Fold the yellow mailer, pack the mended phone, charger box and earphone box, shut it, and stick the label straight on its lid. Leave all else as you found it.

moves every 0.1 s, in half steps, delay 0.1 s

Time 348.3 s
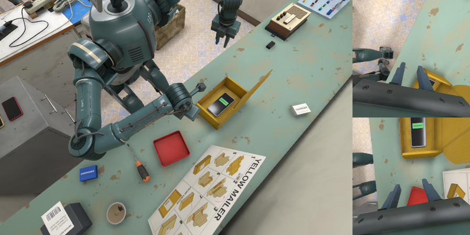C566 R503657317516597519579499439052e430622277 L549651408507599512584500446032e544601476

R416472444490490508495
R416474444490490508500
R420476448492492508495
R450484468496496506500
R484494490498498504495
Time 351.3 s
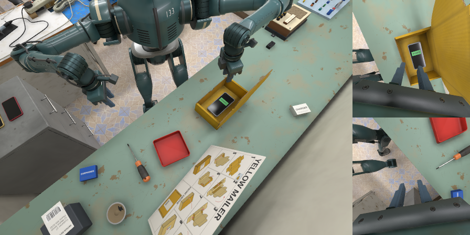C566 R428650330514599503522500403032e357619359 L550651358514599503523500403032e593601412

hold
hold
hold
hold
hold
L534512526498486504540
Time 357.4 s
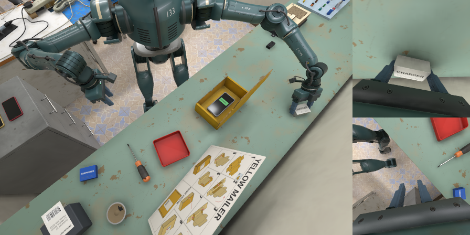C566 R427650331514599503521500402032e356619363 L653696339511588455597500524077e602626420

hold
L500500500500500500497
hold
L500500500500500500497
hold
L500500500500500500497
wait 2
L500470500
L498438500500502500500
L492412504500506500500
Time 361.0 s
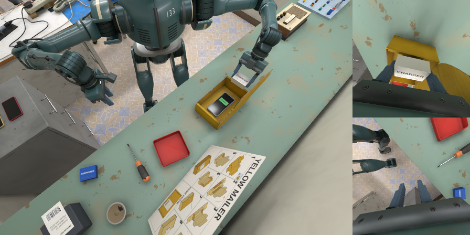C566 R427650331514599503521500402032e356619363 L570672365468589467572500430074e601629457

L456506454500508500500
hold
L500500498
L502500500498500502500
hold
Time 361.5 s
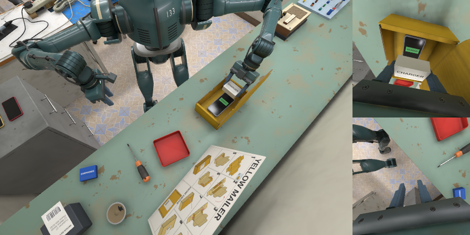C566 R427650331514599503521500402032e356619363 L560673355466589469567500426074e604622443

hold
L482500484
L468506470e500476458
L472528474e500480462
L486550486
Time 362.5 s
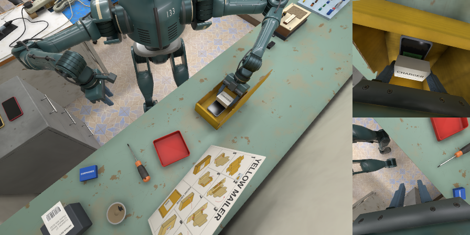C566 R427650331514599503521500402032e356619363 L555689350465588469567500426074e604621434

L500516500500500500515
hold
L500504500
hold
hold
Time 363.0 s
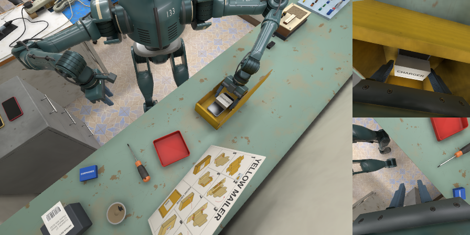C566 R427650331514599503521500402032e356619363 L555692350465588468567500426089e604621433

hold
L500460500
L500420500500502500497
L500408502502502498500
L498418504504504494497
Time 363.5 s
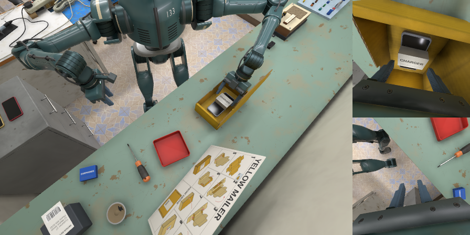C566 R427650331514599503521500402032e356619363 L555682350465588468567500426086e604621435

L494436506506512488500
L492454510510518480497
L492466512512520476500
L490468510512522476497
L490468510514522476500
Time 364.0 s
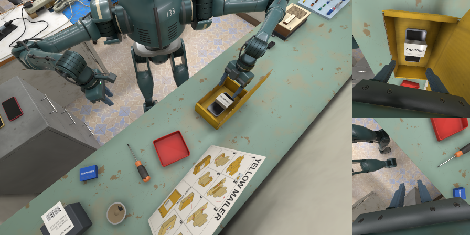C566 R427650331514599503521500402032e356619363 L553667353476595480556496417077e603615431

L492468512514522476497e484458456
L492468512512522476500
L492466512512522474497
L492466512514522474500
L492466510512522476497
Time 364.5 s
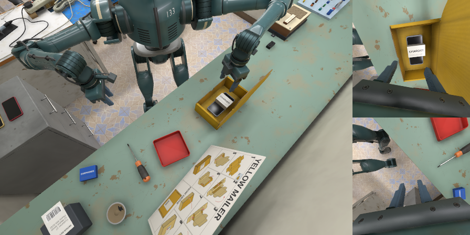C566 R427650331514599503521500402032e356619363 L551658356496600495536496407071e599605420

L492466510512522476500
L492468508512520476497
L494480504508512486500
L498492502502504496497
hold
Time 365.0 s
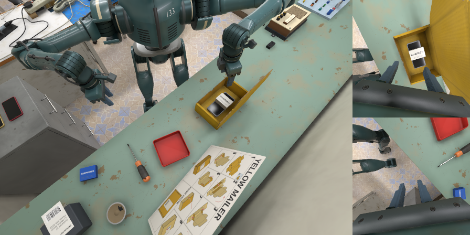C566 R427650331514599503521500402032e356619363 L549651357514599503521500402062e593597411

L500500500500500500497
B500500501
L500502500500500500497 B499500508
B497499521
L502500502500500500497 B495499536
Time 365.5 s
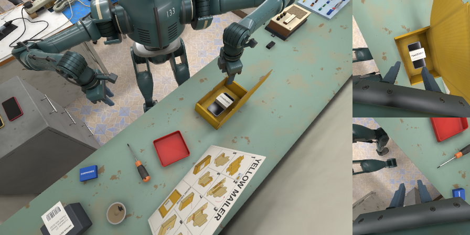C566 R428650331514599504522500403032e357619362 L551651359514599503522500403056e593597412

B493498549
L500500500500500500497 B491498559
B490498567
L500500500500500500497 B490498572
B489498573
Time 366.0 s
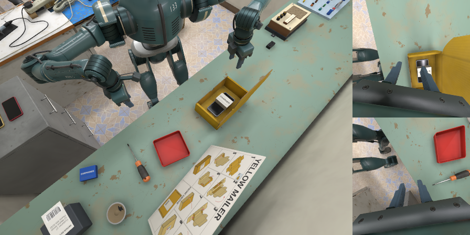C566 R449650329513599506542500409032e371619346 L563651382513599506542500409047e594597439

L500500500500500500497 B490497571
B491498565
L500500498500500500497 B492498557
L500500498 B493499545
L498500500500500500497 B495499532
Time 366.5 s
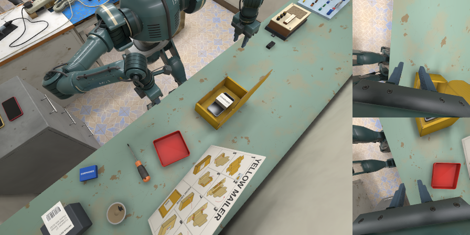C566 R474650332510599509563501422032e395619329 L572651411511599509563500422041e587597476

B498499517
L500500500502500500497
hold
L500500500500500500497
hold
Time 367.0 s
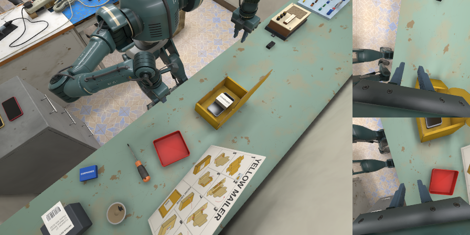C566 R478650333510599510566500425032e401619326 L572651417510599510566501425032e584597484

hold
hold
R466510472500506502540
R434520442498510502540
R418524430498512502540
R420524430498512504535
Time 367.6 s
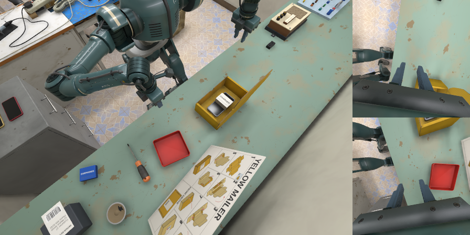C566 R471652327510599509563501423046e395621329 L572651417510599509566500425032e584597484

R422524432498512506500
R420522430498514504500
R420522432498514504500
R420524432496512504500
R422524432496512504500
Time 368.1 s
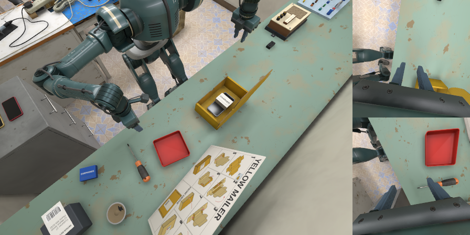C566 R450658309508599506553501415081e381624337 L572651417510599509566500425032e584597484

R422524430498514504500
R420524430498514504500
R420524432496512504500
R422522432496512504500
R422522432498512504500
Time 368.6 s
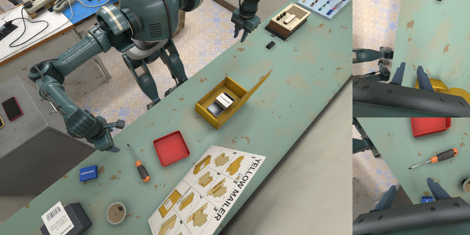C566 R428665290505600504543501410081e375624342 L572651417510599509566500425032e584597484

R422524432498512504500
R422524432498514504500
R422524432496514504500
R426524432496512504500e524498480 Le500500500
R436532440498510504500
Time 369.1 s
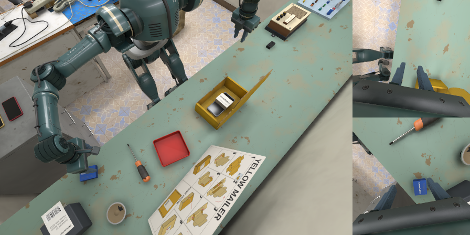C566 R407671272502600502532501405081e377625340 L572651417510599509566500425032e584597484

R448540452498508502500
R470560472498506502500
R488568488
R500546496
R502516498
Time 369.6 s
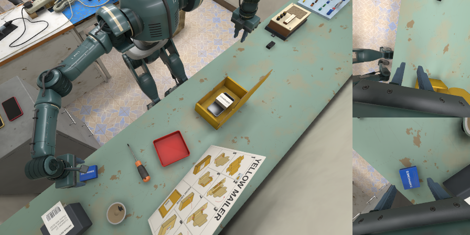C566 R395684261500600501525501403081e383627335 L572651417510599509566500425032e584597484

hold
hold
R494516506
R488532510498502500500
R490540508
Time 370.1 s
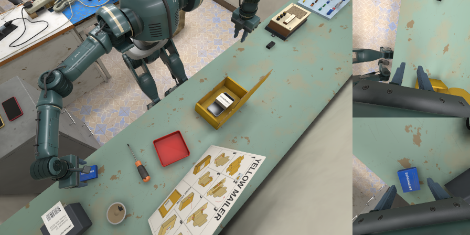C566 R395688262500600500525500403081e383628335 L572651417510599509566500425032e584597484

R496538502
R500532500
R500522500
R500510500
hold
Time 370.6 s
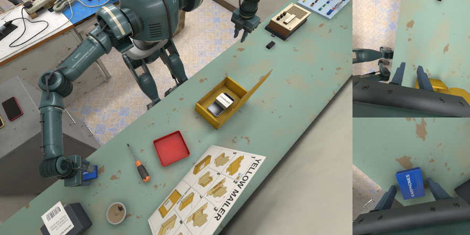C566 R394697263500600499525499403081e382630336 L572651417510599509566500425032e584597484

hold
R500500500500500500497
hold
R500500500500500500497
hold
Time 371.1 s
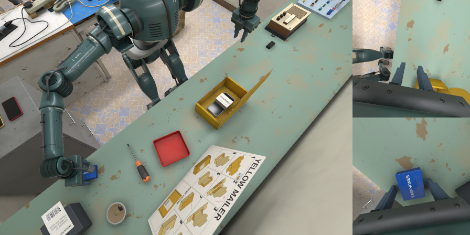C566 R394697263500600500525499403075e382630336 L572651417510599509566500425032e584597484

R500500500500500500497
hold
R500500500500500500497
hold
R500500500500500500497
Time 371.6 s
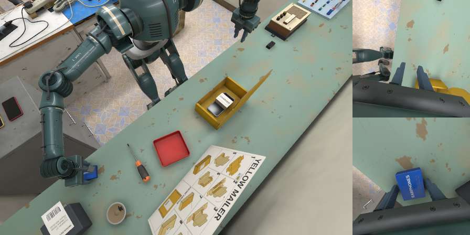C566 R394697263500600500525499403069e382630336 L572651417510599509566500425032e584597484

hold
R500500500500500500497
hold
R500500500500500500497
hold
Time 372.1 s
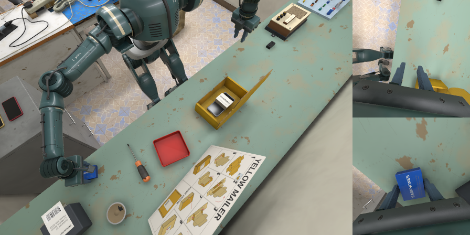C566 R394697263500600500525500403060e382630336 L572651417510599509566500425032e584597484

R500500500500500500497
hold
R500500500500500500497
hold
R500500500500500500497
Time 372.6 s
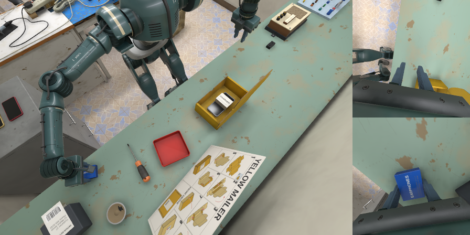C566 R394697263500600500525500403054e382630336 L572651417510599509566500425032e584597484

hold
R500500500500500500497
hold
R500500500500500500497
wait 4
R498500500
hold
hold
hold
R500470500
R500440500
R502414502500498500500
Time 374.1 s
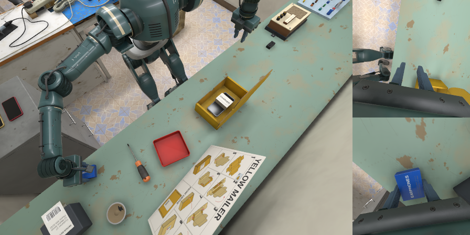C566 R393693263500600499525499403053e381629336 L572651416510599510566500425032e584597484

R508404504502494500500
R518410510502492500500
R534426518500492500500
R558454530500492500500
R580478540500492500500
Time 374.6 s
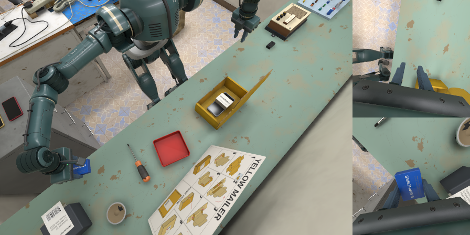C566 R399671266500600499530499405053e380625338 L572651417511599510566500425032e584597484

R592494546502490500500
R596498548502490500500
R598498548500490500500
R598498548500490500500e514494490 Le500500500
R598498548502490500500
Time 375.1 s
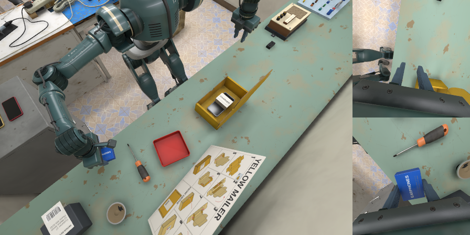C566 R424669278499600500539500408053e379625338 L572651417511599510566500425032e584597484

R596496548502490498500
R596500548502488498500
R596498548500488500500
R598498548500490500500
R598496548500490498500
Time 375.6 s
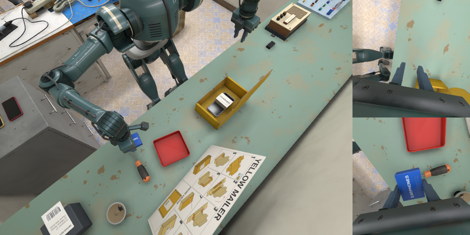C566 R450669291499600500548500412053e387625333 L572651417511599510566500425032e584597484

R596498548500490498500
R596498550500490500500e560496472
R596498548502490500500e568494472
R598496548502490500500e574498476
R596500548500490500500e578500480
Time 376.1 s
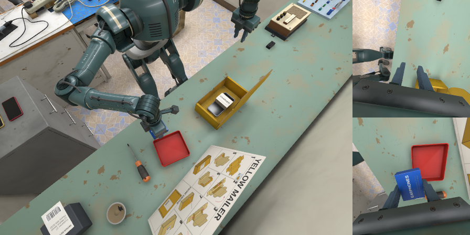C566 R476668304499600500556501417053e403625326 L572651417511599509566500425032e584596484

R596500548500490498500e580500484
R594502550500492498500e582500488
R596506552500494500500e586500492
R596508552500494500500e588500498
R594508550500494498500e590500504
